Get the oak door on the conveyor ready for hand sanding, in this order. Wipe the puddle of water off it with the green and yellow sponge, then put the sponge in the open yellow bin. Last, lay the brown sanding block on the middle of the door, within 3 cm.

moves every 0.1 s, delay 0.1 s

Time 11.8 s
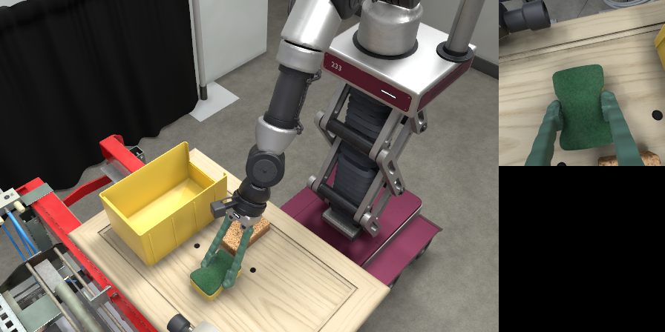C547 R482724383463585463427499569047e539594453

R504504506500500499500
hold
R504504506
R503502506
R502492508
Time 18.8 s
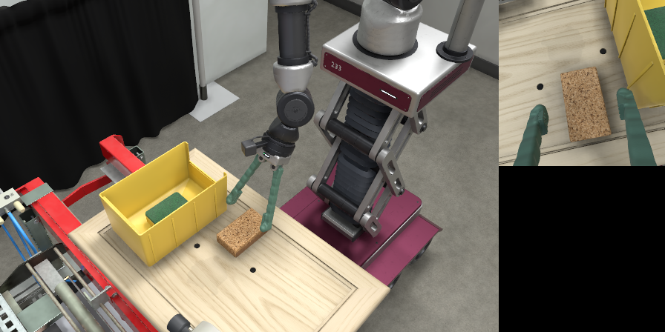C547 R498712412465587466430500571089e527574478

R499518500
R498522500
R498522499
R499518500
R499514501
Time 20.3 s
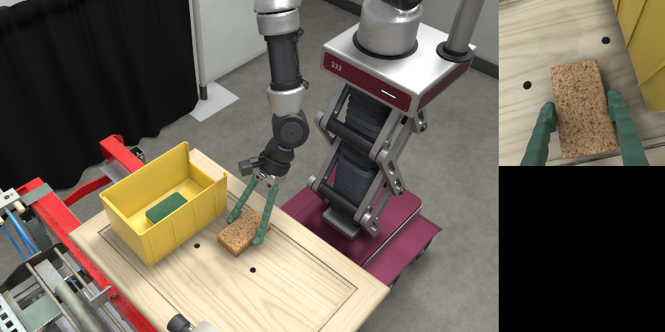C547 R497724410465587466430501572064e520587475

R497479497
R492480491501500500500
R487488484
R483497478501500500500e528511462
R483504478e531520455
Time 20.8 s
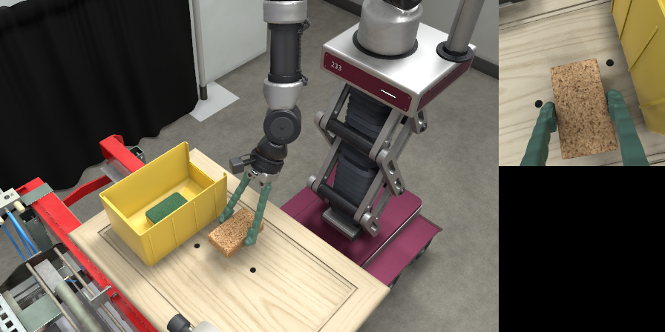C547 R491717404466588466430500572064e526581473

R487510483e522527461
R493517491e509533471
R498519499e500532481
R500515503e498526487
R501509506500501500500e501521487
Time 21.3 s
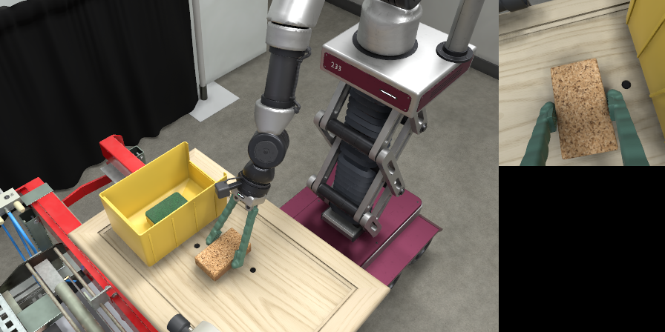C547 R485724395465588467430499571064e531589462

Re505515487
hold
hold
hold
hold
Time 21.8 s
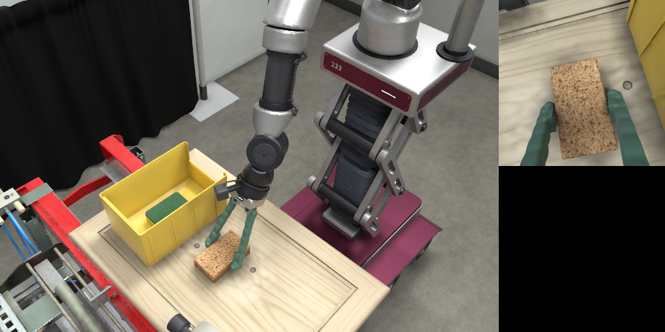C547 R485724395465588467430500572064e530590462

hold
R504503508500500500522
hold
hold
R503503506
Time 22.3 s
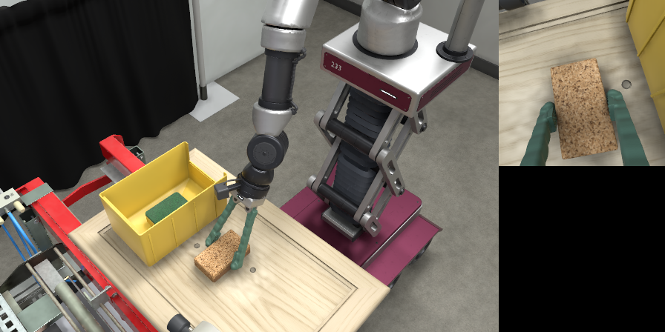C547 R485724395465587466430500572064e529590463

hold
hold
R504499507
R506490509
R509479512
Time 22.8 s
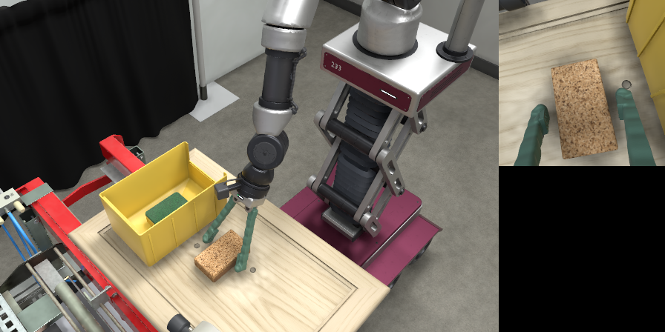C547 R486722395465587466430500571086e529588464

R514467517e530478489
R518461521e535471491
R521458524e535469497
R522462526e535472498
R521465527e538475496
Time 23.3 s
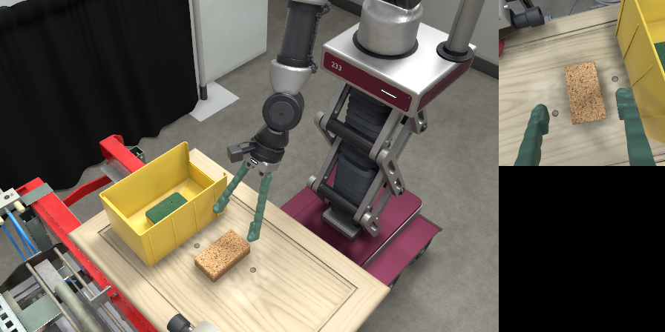C547 R492702401465587466430500571086e539571469

R521468524e541480492
R517477520e539490485
R512488515
R506498510
hold
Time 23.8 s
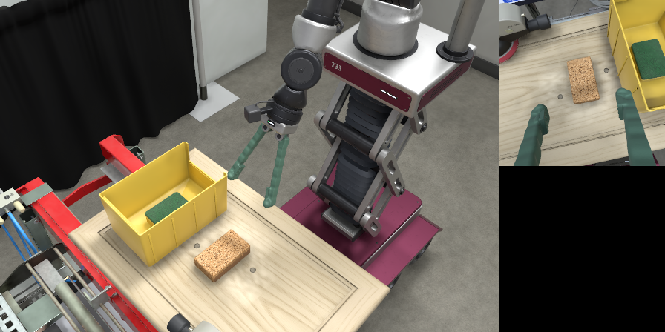C547 R500687409465587466430500572086e556555474

hold
hold
hold
hold
hold
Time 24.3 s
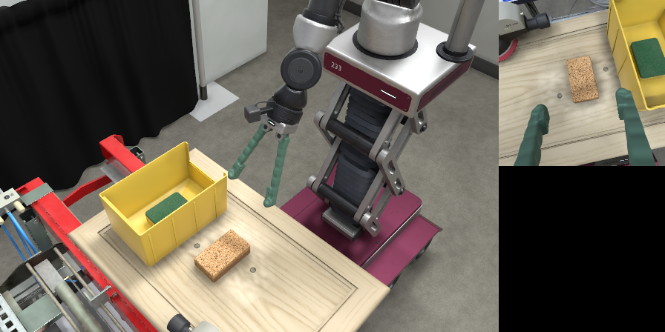C547 R500687409465588467430499572086e557555473

hold
hold
hold
hold
hold
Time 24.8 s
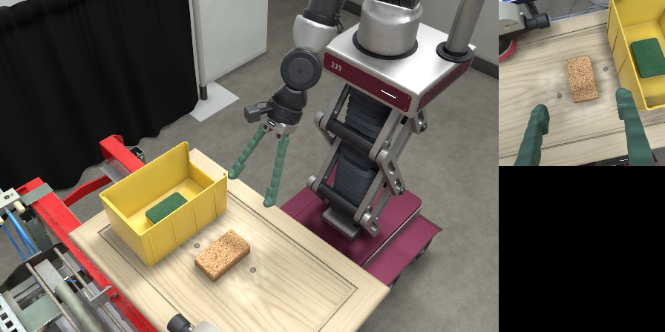C547 R500687409465588467430499572086e557555473

hold
hold
hold
hold
hold
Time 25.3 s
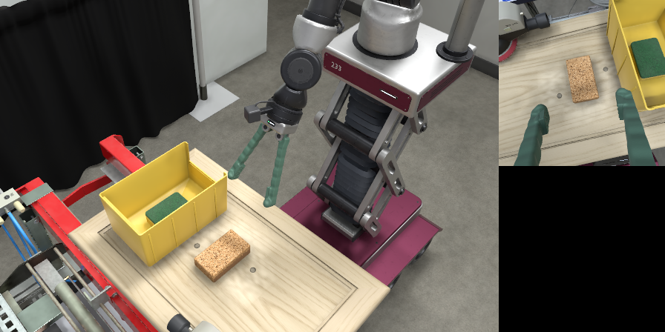C547 R500687409465588467430499572086e557555473

hold
hold
hold
hold
hold
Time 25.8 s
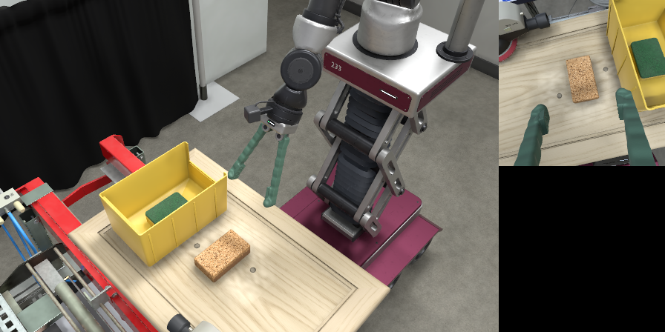C547 R500687409465588467430499572086e557555473

done
